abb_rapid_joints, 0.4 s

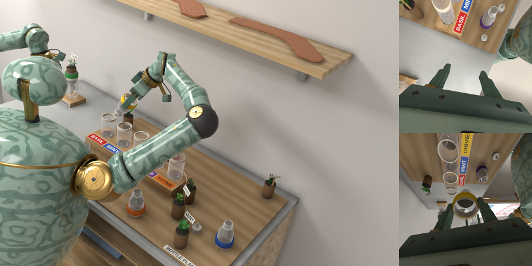R joints 152 43 -113 101 -56 80 111, 474 -101 271, -1 57 -82, -99 -9 -5, 54. L joints 134 58 -92 110 -93 111 -75, 455 217 207, 0 -30 -95, -99 10 -4, 68. Torso joints 208. Base. Camera -591 -710 929, 81 26 -52, 38 -91 15
T_ROB_R: MoveAbsJ [151.8,42.6,-112.8,101.0,-55.8,80.4,110.6], vmax, fine, tool0;
T_ROB_R: g_MoveTo 54.2;
T_ROB_L: MoveAbsJ [133.9,57.8,-92.4,110.3,-93.0,110.5,-75.1], vmax, fine, tool0;
T_ROB_L: g_MoveTo 67.9;
Set_torso [207.5];
Set_base [0.0,0.0,0.0];

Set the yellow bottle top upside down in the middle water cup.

T_ROB_R: MoveAbsJ [153.2,31.6,-116.3,93.6,-74.4,100.3,62.0], vmax, fine, tool0;
T_ROB_R: g_MoveTo 51.4;
T_ROB_L: MoveAbsJ [138.8,53.2,-101.4,111.0,-106.7,120.9,-68.7], vmax, fine, tool0;
Set_base [-0.1,0.0,0.0];
